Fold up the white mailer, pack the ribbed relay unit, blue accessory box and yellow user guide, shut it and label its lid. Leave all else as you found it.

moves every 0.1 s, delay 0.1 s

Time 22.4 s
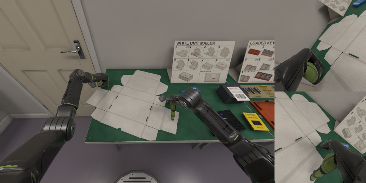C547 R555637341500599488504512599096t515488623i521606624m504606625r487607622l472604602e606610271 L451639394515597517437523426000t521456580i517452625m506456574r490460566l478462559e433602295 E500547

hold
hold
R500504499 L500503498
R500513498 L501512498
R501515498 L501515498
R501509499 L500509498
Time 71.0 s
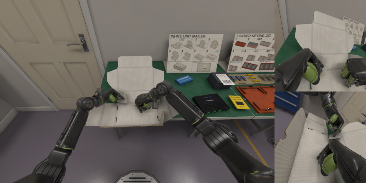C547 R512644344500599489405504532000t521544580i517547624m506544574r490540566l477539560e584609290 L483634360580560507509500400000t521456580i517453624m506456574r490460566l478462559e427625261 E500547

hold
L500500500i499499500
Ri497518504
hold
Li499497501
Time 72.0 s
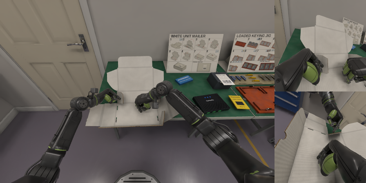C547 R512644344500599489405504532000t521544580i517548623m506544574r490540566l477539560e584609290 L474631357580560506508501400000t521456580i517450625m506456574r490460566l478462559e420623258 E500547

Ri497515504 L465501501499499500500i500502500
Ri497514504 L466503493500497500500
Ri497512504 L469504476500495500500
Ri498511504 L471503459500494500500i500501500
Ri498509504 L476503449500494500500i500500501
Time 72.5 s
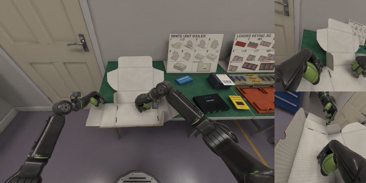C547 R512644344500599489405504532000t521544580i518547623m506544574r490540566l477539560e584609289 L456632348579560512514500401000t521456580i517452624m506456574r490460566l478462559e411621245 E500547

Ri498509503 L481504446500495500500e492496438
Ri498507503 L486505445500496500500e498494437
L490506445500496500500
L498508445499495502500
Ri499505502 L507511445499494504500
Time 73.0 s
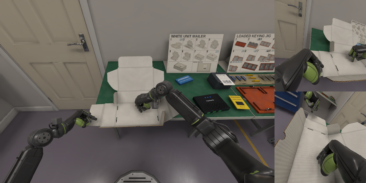C547 R512644344500599489405503532000t521544580i518545623m506544574r490540566l477539560e584609290 L449636318576562519524500403000t521456580i517453624m506456574r490460566l478462559e411617211 E500547

Ri499504501 L519511461499498505500
L530510485498504507500
Ri499504501 L529505507498507507500
Ri499506502 L521498519498506505500
Ri499505502 L512491528499505503500e500515539
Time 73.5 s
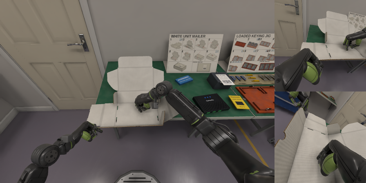C547 R512645344500599489405503532000t521544580i518545623m506544574r490540566l477539560e584609290 L460639312570570515520500402000t521456580i517453624m506456574r490460566l478462559e417619207 E500547

Ri499504502 L507486535499504501500
Ri499503501 L510485536500505500500
Ri500501500 L517487534500507500500
L527489525500508500500i499498501
Ri499502501 L536490512500508501500
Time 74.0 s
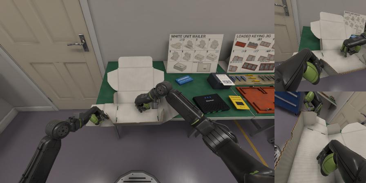C547 R512645344500599489405503532000t521544580i518544622m506544574r490540566l477539560e584609289 L468633329571570506508500400000t521456580i517453624m506456574r490460566l478462559e417625232 E500547

L539493496500508501500i499497501
Ri499502501 L537496484500507500500
Ri499500500 L525499484500505499500
Ri500499500 L511499492
Li500501500
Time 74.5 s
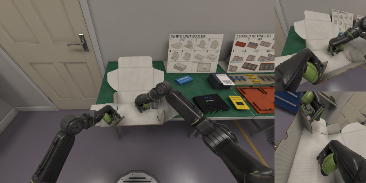C547 R511645344500599489405503533000t521544580i518544623m506544574r490540566l477539560e584609289 L482632325571570498498500400000t521456580i517450625m506456574r490460566l478462559e421627235 E500547

hold
Ri500501500 Li500502499
hold
Ri499504501 Li500502499
Ri499505501 Li500501500
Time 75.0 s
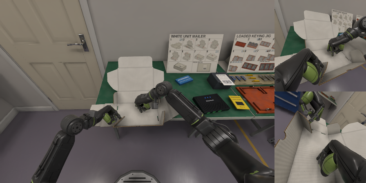C547 R512645344500599489405503532000t521543580i518543623m506544574r490540566l477539560e584609289 L482631325571570498498500400000t521456580i517452624m506456574r490460566l478462559e421627235 E500547

Ri499506501 Li500502500
Ri499506502
Ri499507502 Li500501500
hold
Ri498507502
Ri498508502 Li500499500
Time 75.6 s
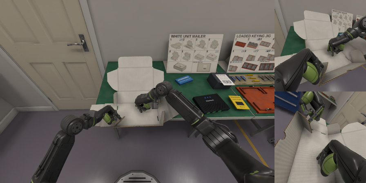C547 R512645344500599489405503532000t521543580i518544623m506544574r490540566l477539560e584609289 L482631325571570498498500400000t521456580i517454624m506456574r490460566l478462559e421627236 E500547

hold
Ri498509502
Ri498509503
Ri498510503 L502500500
Ri498507502 Li499497501
Ri498509502
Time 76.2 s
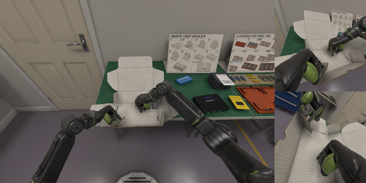C547 R512645344500599489405503532000t521544580i518545624m506544574r490540566l477539560e584609290 L482632325571570498498500400000t521456580i518454624m506456574r490460566l478462559e421627236 E500547

hold
Li499497501
L496499502500499501500i499497501
L484499511500496501500
Ri498510503 L472499514500495500500
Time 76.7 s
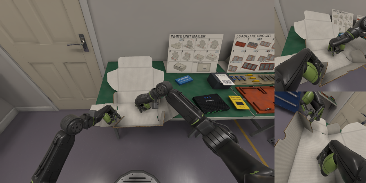C547 R512645344500599489405503532000t521544580i518545623m506544574r490540566l477539560e584609290 L479631327571571500500500400000t521456580i517450625m506456574r490460566l478462559e420626236 E500547

L467500500500496500500
L464501486501496499500i500501500e484491471
Ri498512503 L460501484501492494500i500502499e489491461
L456502486500488490500e493491459
Ri497513503 L456504483496486489500e497490458
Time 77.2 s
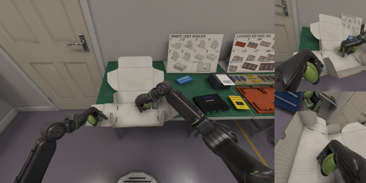C547 R512645344500599489405504532000t521544580i518545624m506544574r490540566l477539560e584609290 L458632323575565510514500401000t521456580i517452624m506456574r490460566l478462559e413621221 E500547

L459507476492486489500
L464509466487488490500
L469512463485488490500
L476519475489485488500
Ri497513504 L482526490493481486500
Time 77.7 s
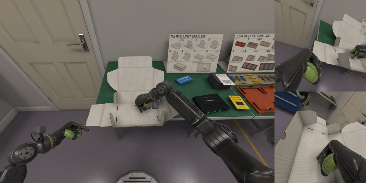C547 R512645344500599489405504532000t521544580i518546624m506544574r490540566l477539560e584609290 L440638307584551520537476410000t521456580i517452624m506456574r490460566l478462559e416615200 E500547

Ri497514504 L486529499496479485500
Ri497514504 L489529506498481487500
Ri497514504 L495526519499488492500
L501519530499494497500
L507509534
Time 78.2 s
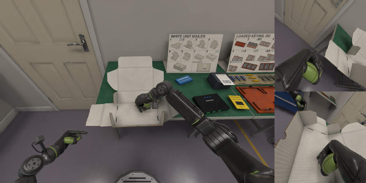C547 R512644344500599489405503532000t521544580i517547624m506544574r490540566l477539560e584609290 L435651314584536542553464424000t521456580i517452624m506456574r490460566l478462559e427621202 E500547

L510495529500500500500
L507473518502503500500
Ri497515504 L504455509505507500500e486498510
L509449507508511498500i499497501
L517451508511515497500
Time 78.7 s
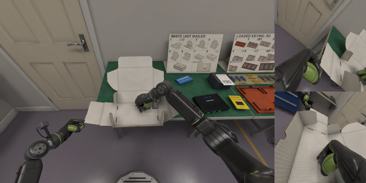C547 R512645344500599489405504532000t521544580i517547624m506544574r490540566l477539560e584609290 L439636323588532536546468417000t521456580i517451625m506456574r490460566l478462559e422623212 E500547

Ri497516504 L525455508512518498500
Ri497517504 L531459507513518499500
L538465506513517499500
Ri497516504 L543471506511515500500
Ri497514503 L548477505507510500500i500501500
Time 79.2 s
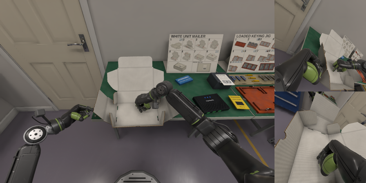C547 R512644344500599489405504532000t521544580i517547624m506544574r490540566l477539560e584609290 L457615326596525513516489402000t521456580i517449625m506456574r490460566l478462559e417624224 E500547

L544484503503505500500e513509515
L526492501i501503499
Li501506498
Ri497516504
Ri497514504 Li501506498
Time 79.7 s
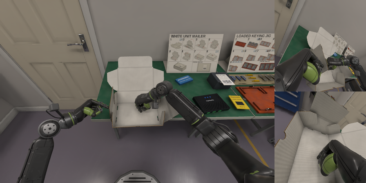C547 R512645344500599489405504532000t521544580i517548623m506544574r490540566l477539560e584609290 L469611327596525509512492401000t521456580i518454624m506456574r490460566l478462559e420626228 E500547

Ri498511504 Li501503499
Ri498509503 L501500501i500501499
Ri498509503
Ri499506502 Li500501499
Ri498507502
Ri499506502 Li500499500
Ri499505502
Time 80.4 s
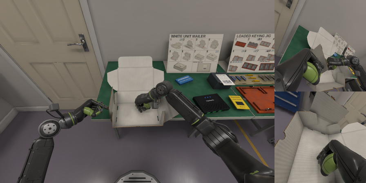C547 R512645344500599489405503532000t521544580i518546623m506544574r490540566l477539560e584609290 L469611327597524510512491401000t521457580i518457623m506456574r490460566l478462559e421626228 E500547

Li499498501
Ri499504502 L494501499i499497501
R504510498i499503501 L473508498499499500500
R504511498i499502501 L454516497497496500500i499496501
Ri500501500 L450525496492488500500
Ri500501501 L456528495488483500500i499496501
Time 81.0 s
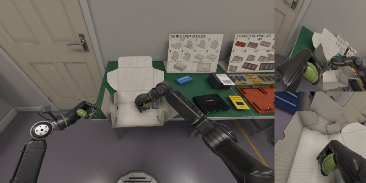C547 R511645344500599489405503532000t521544580i518543623m506544574r490540566l477539560e584609290 L455616326596525514517488402000t521456580i518454624m506456574r490460566l478462559e417623221 E500547

L465520495488483500500i499497501
L476507496492489502500i500498501
Ri499504501 L491491500501500504500
Ri499504501 L504482504509510507500
L513485507514516509500
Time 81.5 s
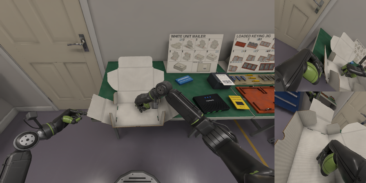C547 R512645345500599489405503533000t521544580i518543623m506544574r490540566l477539560e584609290 L441621325592530526533480408000t521456580i518452625m506456574r490460566l478462559e413621218 E500547

Ri499504501 L517491508516519510500
Ri499505501 L517494509517520511500
Ri499506502 L516495510517520511500e497502531
Ri498507502 L515495511517520511500
L513495512517520511500
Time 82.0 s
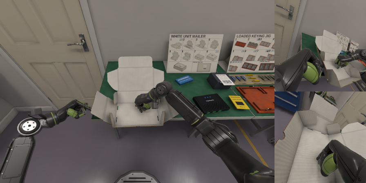C547 R512645344500599489405503532000t521543581i518543623m506544574r490540566l477539560e584609290 L450617328590544504498512401000t521456580i518452625m506456574r490460566l478462559e410621233 E500547

Ri498508502 L511496513517520511500
Ri498508502 L510496515517520511500i499499500
Ri498509503 L510497517517520511500
Ri498510503 L509496518517520511500
L507496519517520511500i500501500
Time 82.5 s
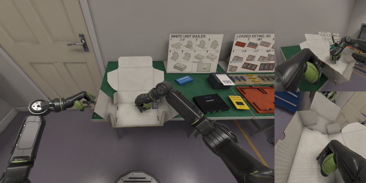C547 R512645344500599489405503532000t521543580i518543623m506544574r490540566l477539560e584609290 L455616336577563489457537418000t521456580i517453624m506456574r490460566l478462559e408617254 E500547

Ri498511503 L507495521517519511500i499500500
Ri497514504 L507495523517519511500
Ri497515504 L506495521515517509500i500499500
L503496512509510505500i500498501
L502498504503503502500i500498501
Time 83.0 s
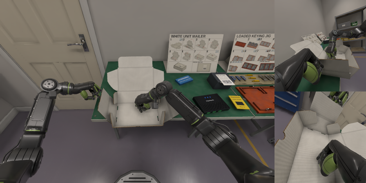C547 R512645344500599489405503532000t521544580i518544623m506544574r490540566l477539560e584609289 L457615347559579486427546451000t521456580i517454624m506456574r490460566l478462559e410610274 E500547

hold
hold
hold
Ri497515504 Lt506495504i498487503m500500505r500500501
Lt520480508i497454503m499492528r500502513l500500505
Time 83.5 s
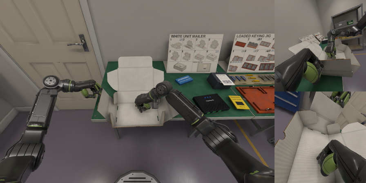C547 R512645344500599489405503532000t521544580i518544623m506544574r490540566l477539560e584609290 L457615347559580486426546452000t522455581i517450625m506457575r490460566l478462559e410610274 E500547

Ri497516504 Lt529466506i500426489m498452550r497479545l497494527
Ri496518504 Lt529458497i506423471m498407532r494429549l487460544
Lt516459484i509451473m500407500r493399516l480426525
Lt505472483i508477481m501443480r495418484l485426497
R503511498i496518504 Lt497486490i506490489m501478485l497459485
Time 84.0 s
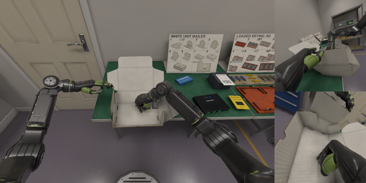C547 R512645344500599489405503532000t521544580i518545624m506544574r490540566l477539560e584609290 L457615347559580486426546452025t560400577i523363605m504356611r483366608l459393598e410610274 E500547

Ri496518504 L500500500t496495496m500491492r500490491l502488491
Ri496519504 Lt498500501m500494494r500498497l501494494
Lt499500501m500497496
hold
Ri496520504 L508512505
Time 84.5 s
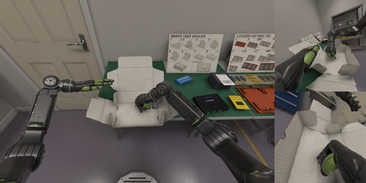C547 R512645344500599489405503532000t521544580i518545624m506544574r490540566l477539560e584609290 L456615347559580487426546452028t556396574i526360601m504347602r482356598l460378585e410610274 E500547

L520531512t501500500
L526541515
Ri496521505 L524539513t499500500
L515532509t497499500
Ri496522505 L506525503
